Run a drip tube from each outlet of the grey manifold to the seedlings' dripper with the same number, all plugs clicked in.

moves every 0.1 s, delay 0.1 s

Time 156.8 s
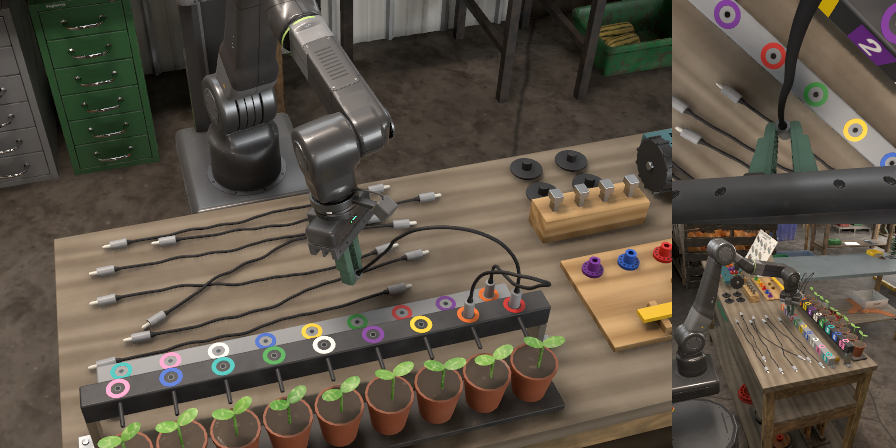C542 R505737484521597488451500413013e470645573

R535492483486501476500
R530500486487500478500
R523509489489500481500
R513513494493501487500
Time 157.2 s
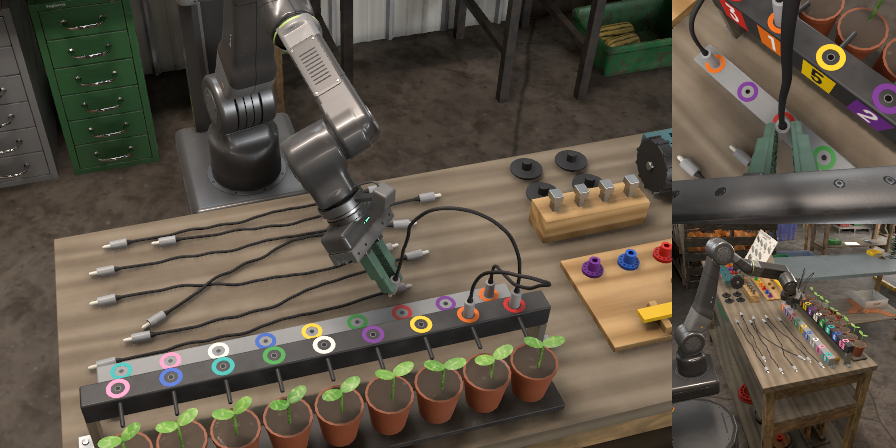C542 R521736477554579469450500413013e468644574

R504513499496501494500
R500507501
hold
hold
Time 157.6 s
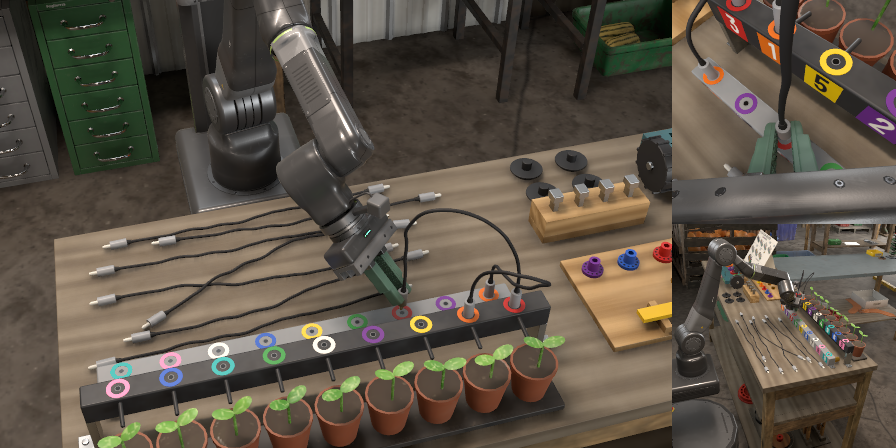C542 R522740476558574466449500414013e468645572

R499500501
hold
R500502502500500499500
R500504502
R500505501
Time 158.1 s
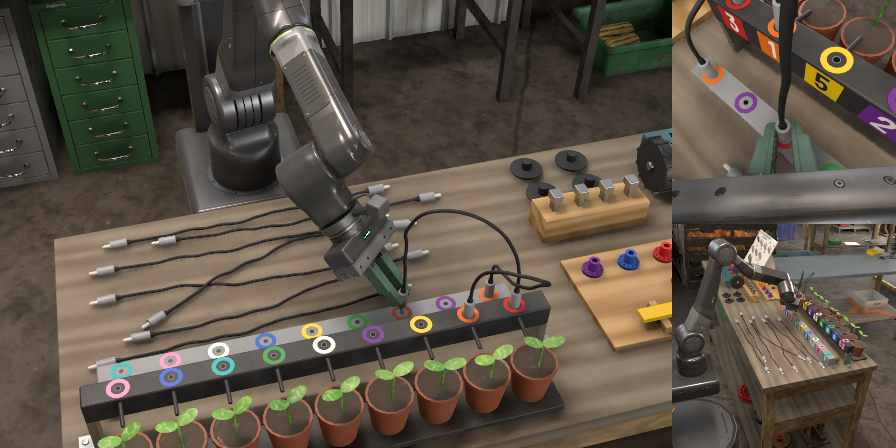C542 R522741476558574466449500414013e468645572

R500506501
R500507502
R499509502
R499513501501500501500
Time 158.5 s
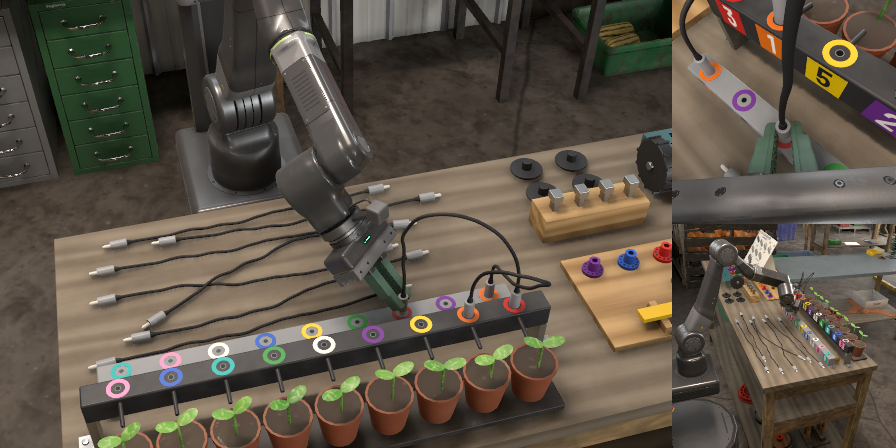C542 R522743476559573466449500414013e468645571

R499517501502500502500
R499519501
R499520501502500503500
R499519501
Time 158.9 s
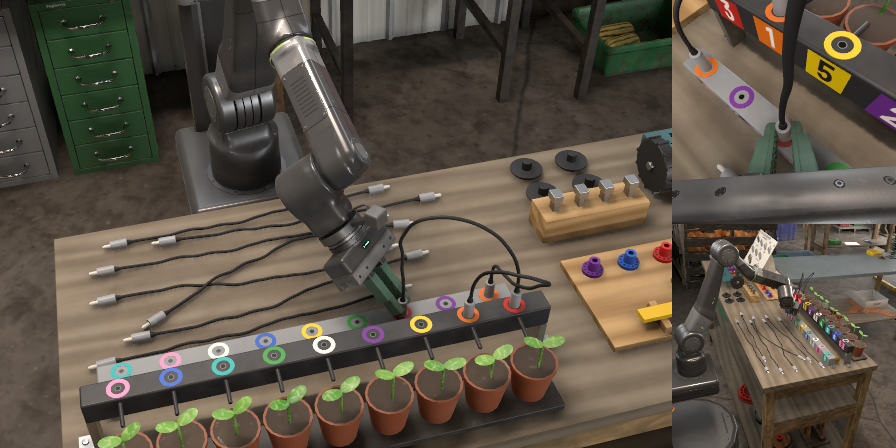C542 R522745476559573465449500414013e469646569

R500518501
R499509502502499502500
R499500502
R499498502502500501500
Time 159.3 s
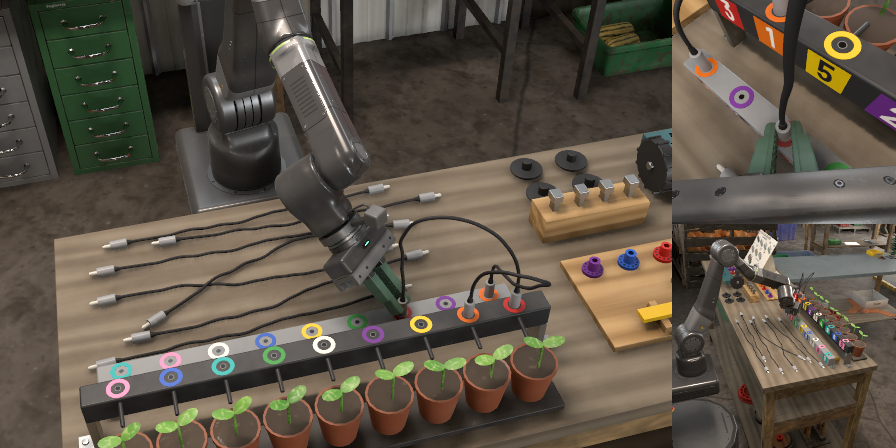C542 R522745476559573466450500414013e469646570

R499498502501500501500
hold
hold
R499498502500500500517
hold
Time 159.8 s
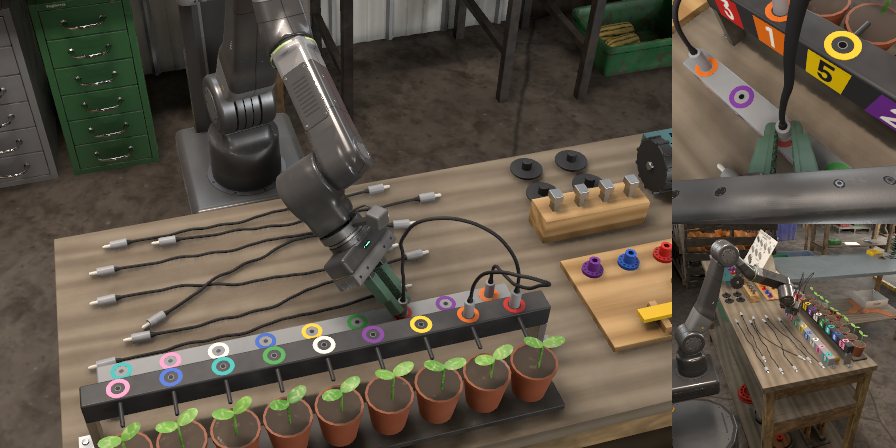C542 R522745476558574466449500414013e469646570

hold
hold
hold
hold
R496496502500499501500
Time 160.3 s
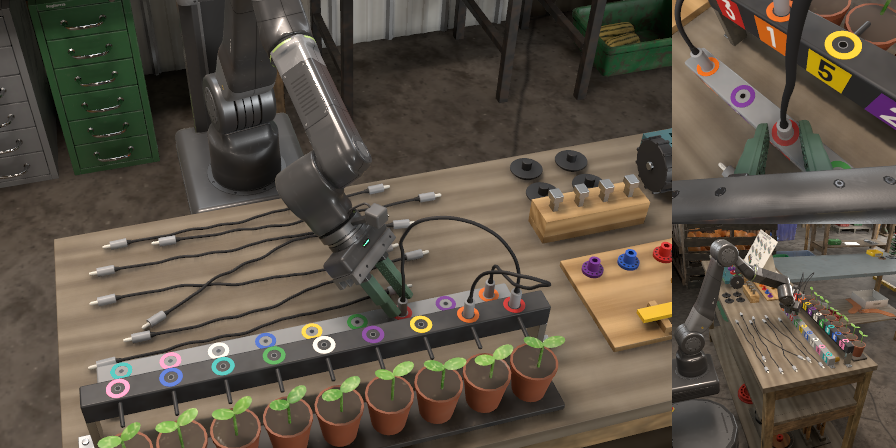C542 R522745477558574466449500414030e469646570

R489490506500498503500
R476485515499496507500
R461487525499492514500
R450493531498489519500
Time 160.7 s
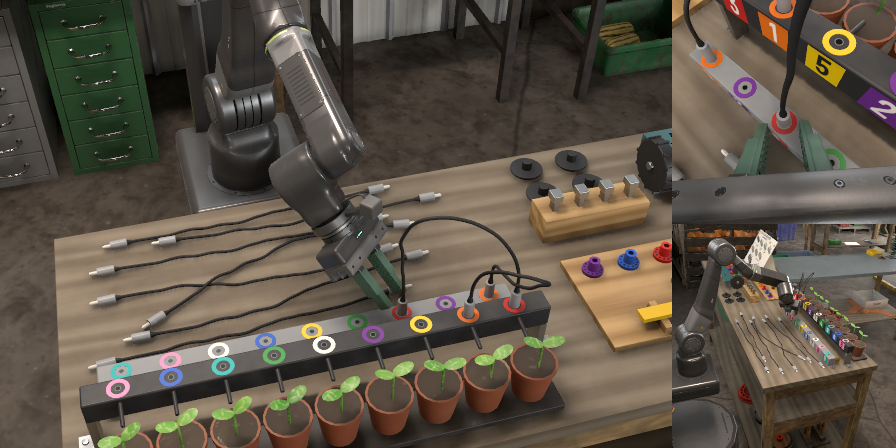C542 R514740481554578468454496411030e464642578

R445503533498487522500
R444510535498486524500
R443512535498485525500
R443511534498485525500
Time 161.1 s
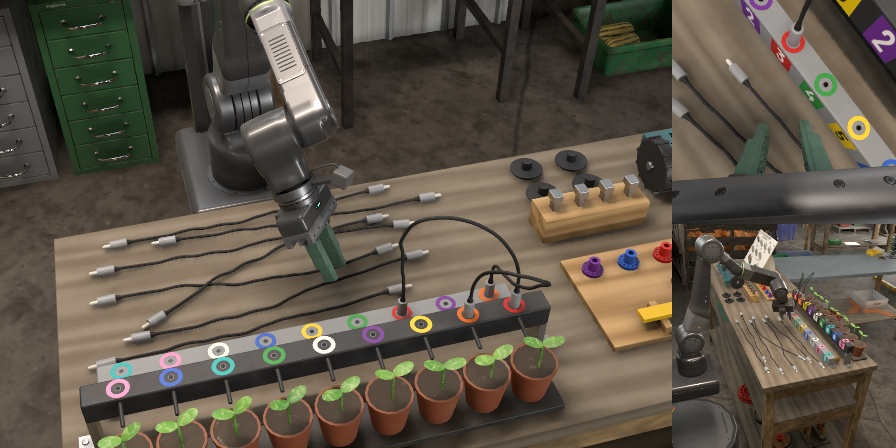C542 R491742494532591473476481405030e459638589

R443510530497485526500
R444509524497485526500
R445507517497485526500
R447505508498485526500
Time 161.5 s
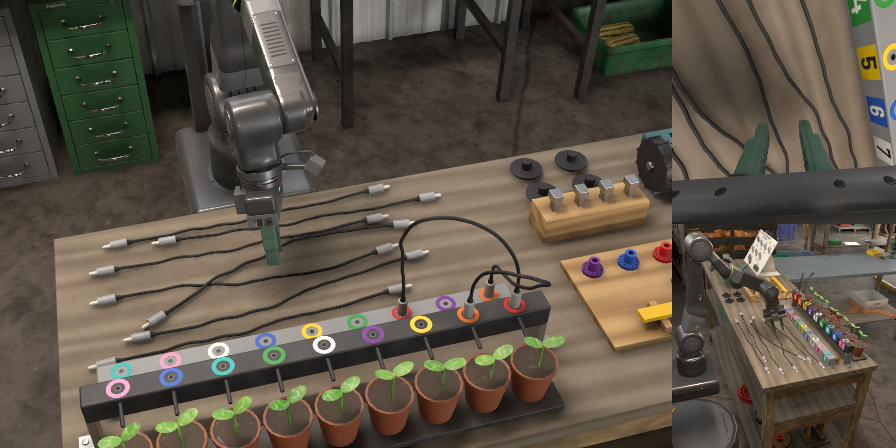C542 R470746505507596473503473404030e456637596

R450502499498485527500
R453500489497485527500
R455497481497484526500
R458494471497484526500
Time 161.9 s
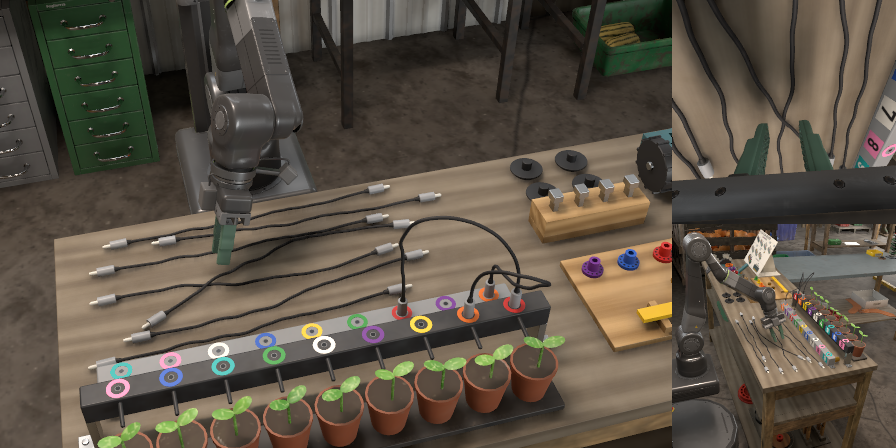C542 R446746503474590466538477410030e455637594

R460492461497485526500
R465495458497486525500
R472502459497486523500
R482509469498489518500
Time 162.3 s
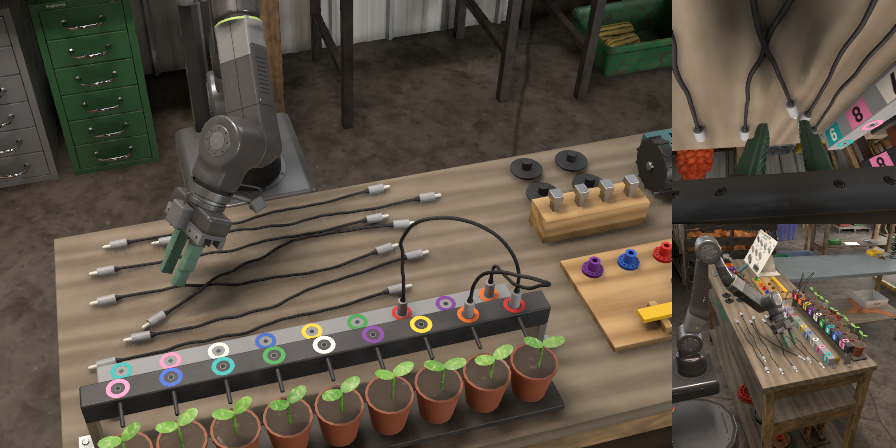C542 R430744487452575455562492422030e455640580

R492514484498493510500
R498512495499497504500
R499506500499499502500
hold
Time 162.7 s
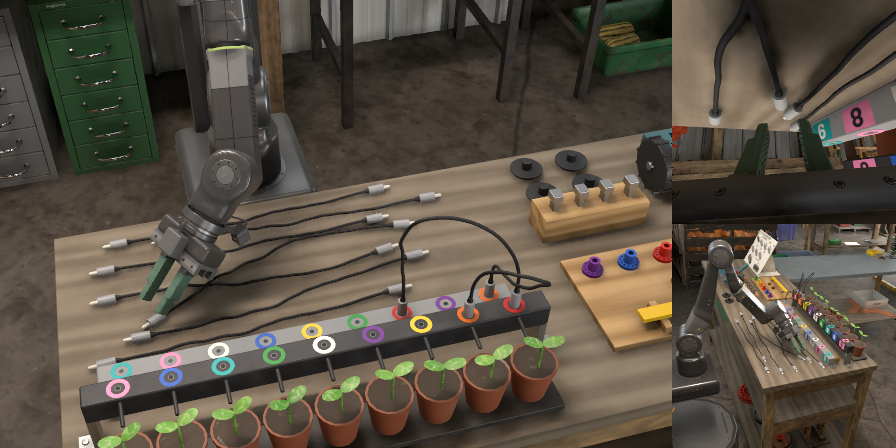C542 R426749481446567449569500427030e454643572

hold
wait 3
R501499500
hold
hold
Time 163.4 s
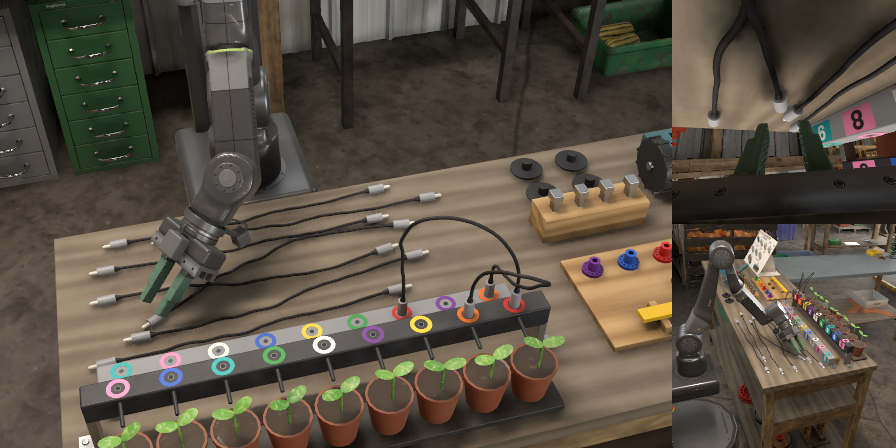C542 R427749481446567449569500428030e454643572

hold
R500505501
R500510502
R500514502
R499514502
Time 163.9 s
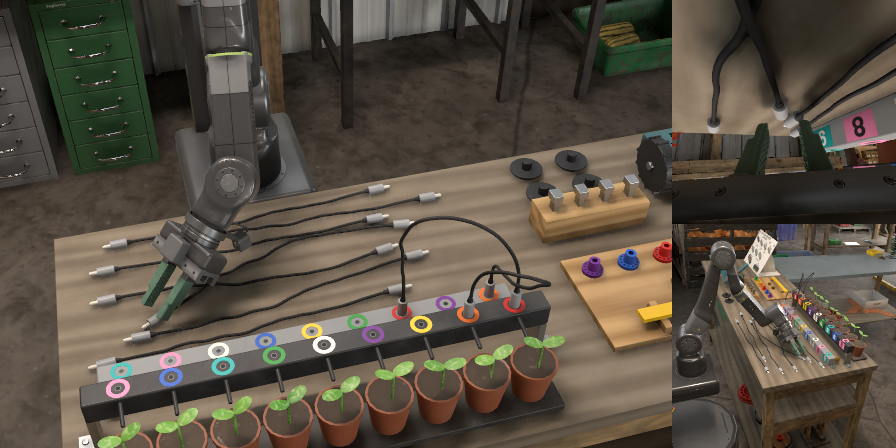C542 R427753481446567449569500428030e454644569

R499511502500501499500
R500507502
R500503501500500500500
hold
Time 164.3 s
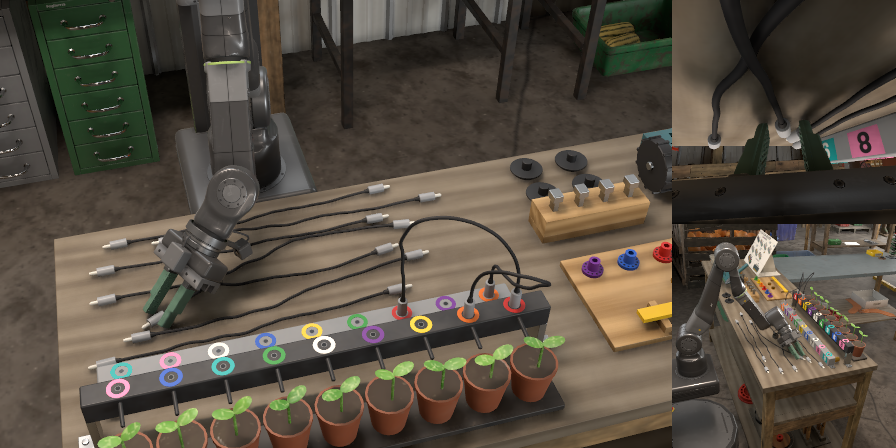C542 R426756481446567449569500427030e454646567

hold
R500499501500500500470
hold
hold
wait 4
